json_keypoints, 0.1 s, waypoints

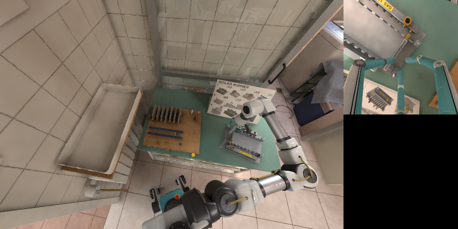R 344 -583 112, -3 -2 -100, 65 76 -4, 28, tips 0 -21 199, 17 10 199, -18 10 199. Base. Camera 156 -36 991, 47 -18 -86, -36 -93 -1
{"arm": {"points": [348.5, -580.7, 231.5, 328.7, -601.2, 112.5, 359.9, -565.0, 110.7], "thumb": [0.0, -20.6, 199.1], "index": [17.4, 10.0, 199.1], "middle": [-17.6, 10.1, 199.5]}, "base": [0.0, 0.0, 0.000]}

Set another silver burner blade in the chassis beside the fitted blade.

{"arm": {"points": [385.8, -543.5, 246.3, 372.8, -568.4, 127.2, 390.7, -523.4, 125.7], "index": [17.5, 10.0, 199.1], "middle": [-17.9, 10.2, 199.6]}, "base": [0.1, 0.5, 0.000]}
